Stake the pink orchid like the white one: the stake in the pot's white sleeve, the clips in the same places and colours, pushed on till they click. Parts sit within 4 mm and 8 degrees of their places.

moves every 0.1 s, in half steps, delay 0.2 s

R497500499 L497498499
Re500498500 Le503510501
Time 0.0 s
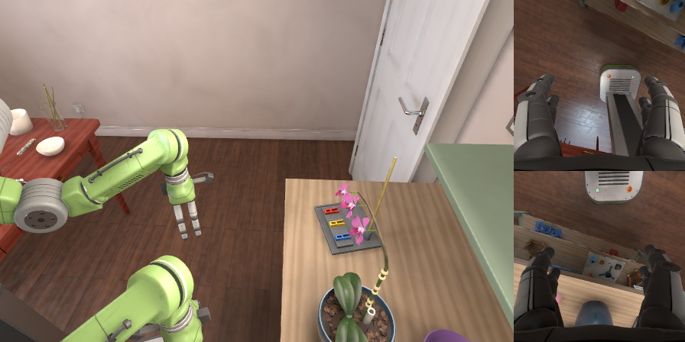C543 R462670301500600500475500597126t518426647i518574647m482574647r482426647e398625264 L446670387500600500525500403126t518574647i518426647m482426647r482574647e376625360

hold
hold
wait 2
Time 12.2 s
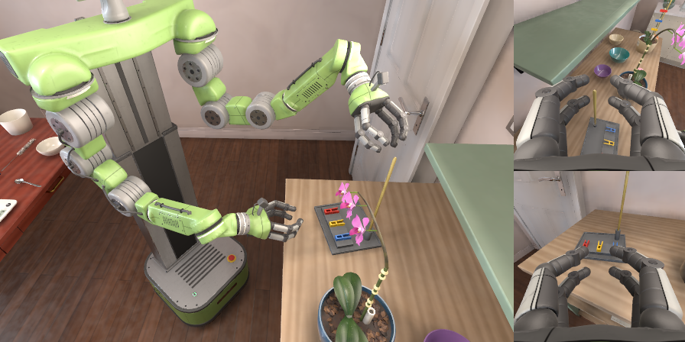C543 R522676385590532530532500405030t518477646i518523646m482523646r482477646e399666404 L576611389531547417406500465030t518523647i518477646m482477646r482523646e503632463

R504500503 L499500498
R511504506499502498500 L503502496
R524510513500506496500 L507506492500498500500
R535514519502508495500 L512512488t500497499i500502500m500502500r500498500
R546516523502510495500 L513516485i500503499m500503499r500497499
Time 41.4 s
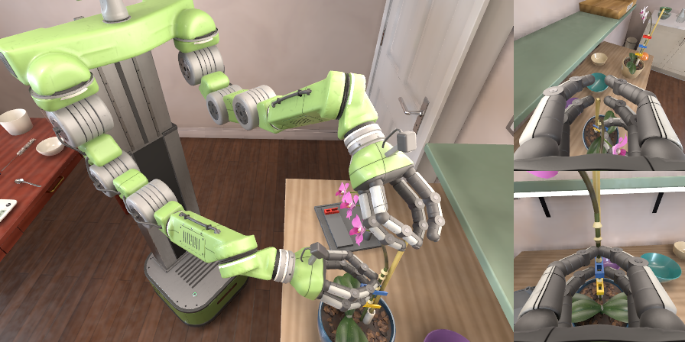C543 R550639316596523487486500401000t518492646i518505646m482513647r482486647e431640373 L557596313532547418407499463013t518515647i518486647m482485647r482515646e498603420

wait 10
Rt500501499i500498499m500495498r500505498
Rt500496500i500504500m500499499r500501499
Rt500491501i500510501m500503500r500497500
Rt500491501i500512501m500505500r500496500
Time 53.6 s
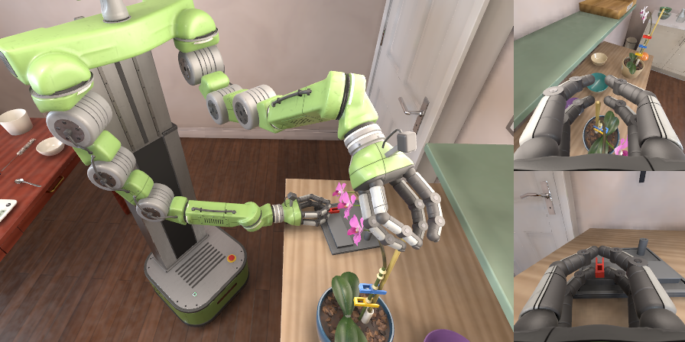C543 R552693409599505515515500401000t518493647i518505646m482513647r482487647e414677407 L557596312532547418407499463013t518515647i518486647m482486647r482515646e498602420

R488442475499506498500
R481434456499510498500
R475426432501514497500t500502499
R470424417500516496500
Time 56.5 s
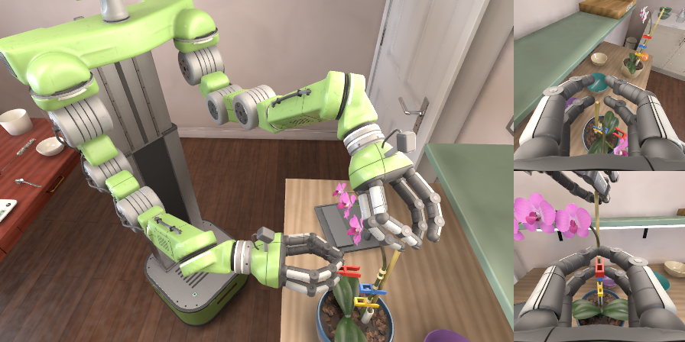C543 R533624318599500488488500401000t518492646i518505646m482513647r482487647e420650378 L557596312532547418407499463013t518515647i518486647m482486647r482515646e498602420

R521500501
R529500500500496500500
R533500500
R535500499499498498500
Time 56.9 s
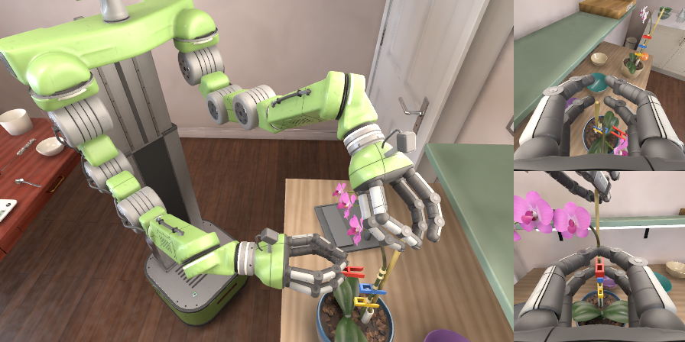C543 R536624318599500489489500401000t518492646i518505646m482513647r482487647e422649376 L557596312532547418407499463013t518515647i518486647m482486647r482515646e498602420

R535500499
R531498501
R525498502i500497498
R518498500
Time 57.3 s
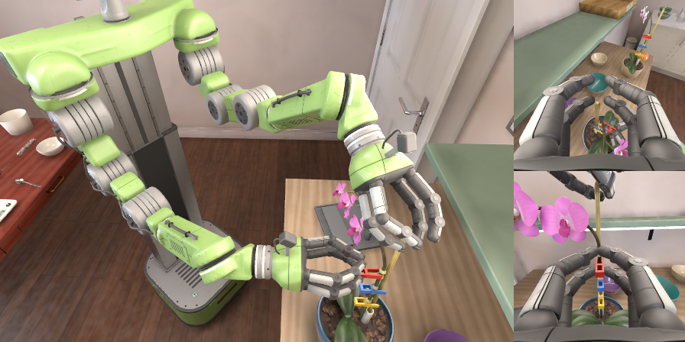C543 R544624317600499491491500400000t518492646i518505646m482513647r482487647e427646374 L557596312532547418407499463013t518515647i518486647m482486647r482515646e498602420

R512498501
R507498501
Rt500502499
hold
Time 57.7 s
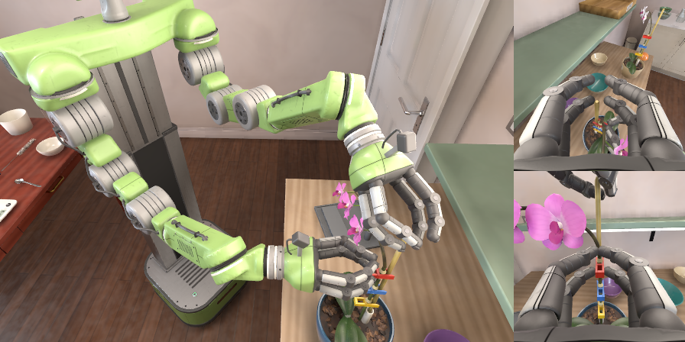C543 R547624316600499490490500400000t518492646i518506646m482513646r482487647e430645373 L557596312532547418407500463013t518515647i518486647m482486647r482515646e498602420

hold
R501500502
hold
R502498504
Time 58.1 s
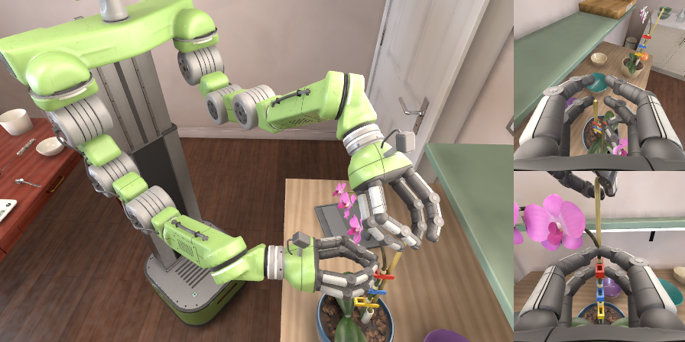C543 R547624316600499490490500400000t518492646i518506646m482513646r482487646e430645373 L557596312532547418407500463013t518515647i518486647m482486647r482515646e498602420

hold
hold
Rt500500499i500499500m500496499r500504499
Rt500494500i500507500m500500499r500500499
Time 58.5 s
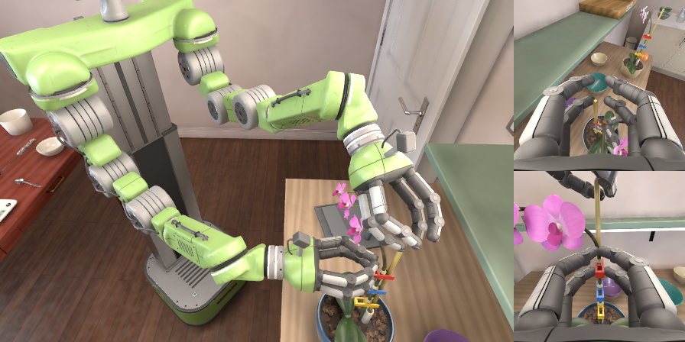C543 R547624316600499490490500400000t518492646i518506646m482513646r482487646e430645373 L557596312532547418407500463013t518515647i518486647m482486647r482515646e498602420

Rt500489501i500513501m500504500r500496500
Rt500490501m500504500r500495500
Rm500504500
R497498504m500502500
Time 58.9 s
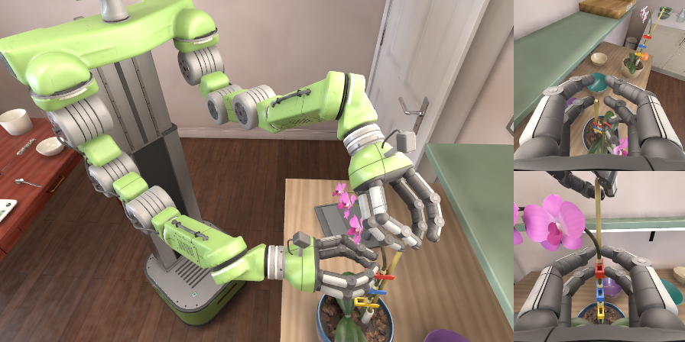C543 R548624316600499490490500400013t518484646i518514646m482516646r482485646e430645373 L557596312532547418407499463013t518515647i518486647m482486647r482515646e498602420

R494500505
R490500507t500501500
R485500505
R478498504
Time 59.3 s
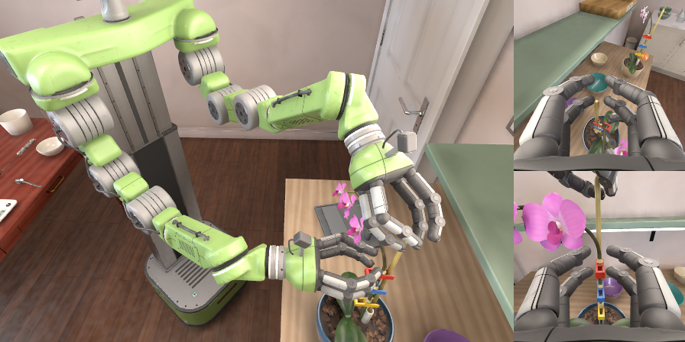C543 R547624317600499490490500400022t518481647i518518647m482518646r482482647e429646373 L557596312532547418407499463013t518515647i518486647m482486647r482515646e498602420

R478498504
R481498502
hold
R495498503
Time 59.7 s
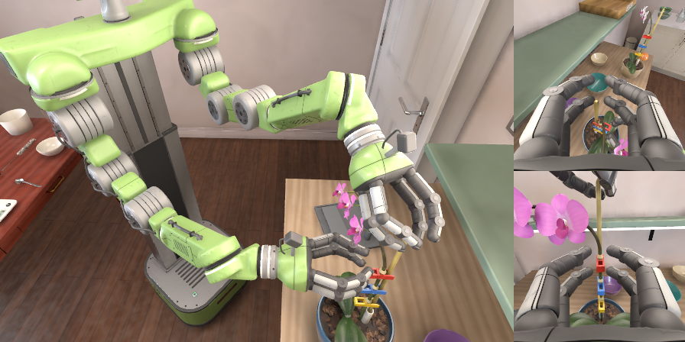C543 R543624317600499490490500400021t518482647i518518647m482518646r482482647e426647374 L557596312532547418407499463013t518515647i518486647m482486647r482515646e498602420

hold
Rt500505500i500495500m500496500r500504500
Rr500505500
Rt500505500i500495500m500496500r500505500
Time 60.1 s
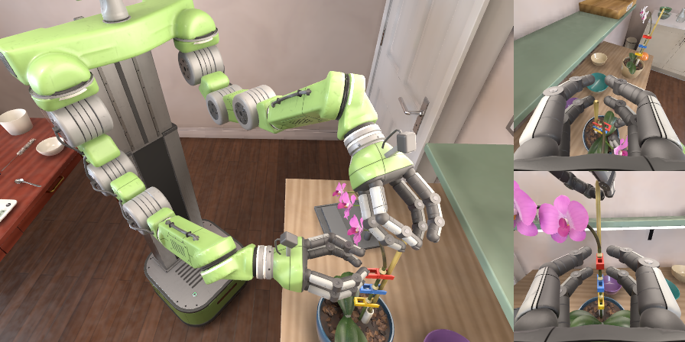C543 R542625317600499490490500400020t518482647i518518647m482518646r482482647e426647374 L557596312532547418407499463013t518515647i518486647m482486647r482515646e498602420

Rt500505500i500494500m500496500r500505500
Rt500505500i500494500m500496500r500505500
Rt500505500i500494500m500496500r500505500
Rt500505500i500494500m500496500r500505500
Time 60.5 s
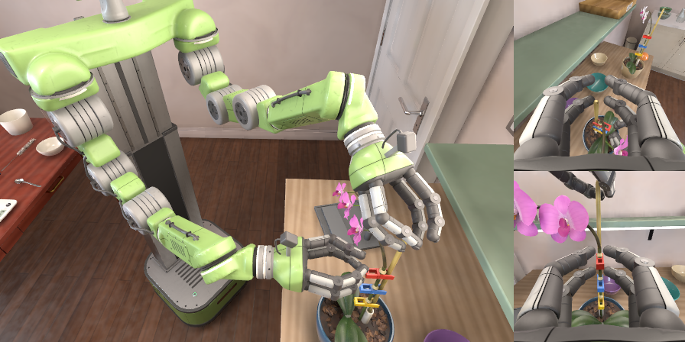C543 R542625317600499490490500400006t518489647i518512647m482513646r482488647e426647374 L557596312532547418407499463013t518515647i518486647m482486647r482515646e498602420

Rt500504500i500495500m500496500r500505500
Rt500503500m500495500r500505500
Ri500497499m500495500r500503500
Rt500504498i500493497m500497498r500504498
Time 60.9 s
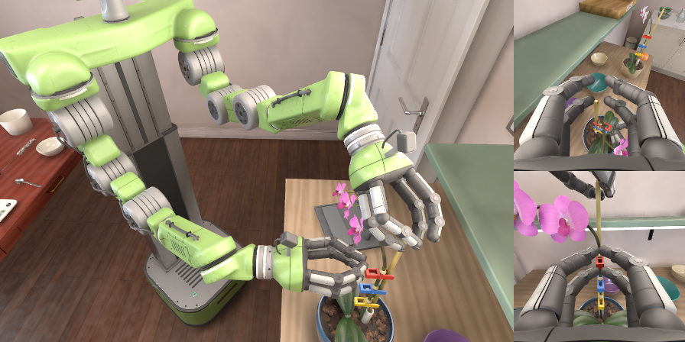C543 R542625317600499490490500400000t518494647i518507648m482508647r482493647e426647374 L557596312532547418407499463013t518515647i518486647m482486647r482515646e498602420

R501498502t500505498m500496498r500505498 L498498505
Rt500505498i500493497m500496498r500506497 L496498506
R504498503t500505498i500492497m500495498 L494498505
R504498503t500505498 L493498503
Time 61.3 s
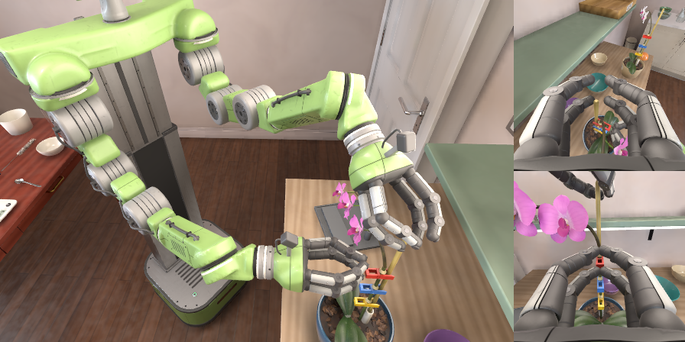C543 R543625317600499490490500400000t518494647i518507648m482507646r482495647e426647374 L557596313532547418407499463013t518515647i518486647m482486647r482515646e498603420

R505498502 L492498506
R506500504i500493497 L492498506
R508500503r500505498
R510500502t500504498 L497500504
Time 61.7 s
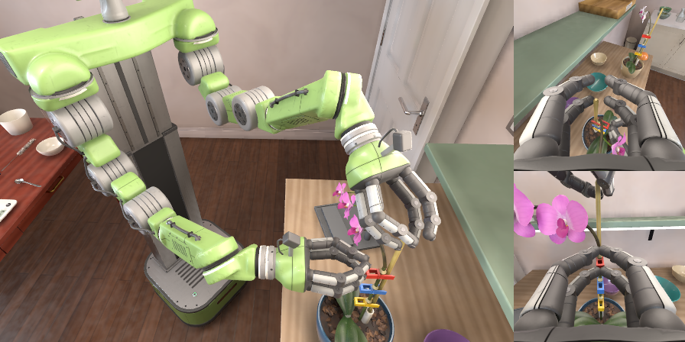C543 R543625317600499490490500400000t518494647i518506648m482507646r482495646e427647374 L555596313532547418407500463013t518515647i518486647m482484647r482515646e497604421

hold
Lm500503499
Ri500494497 Lm500505498
Rm500496498r500504498
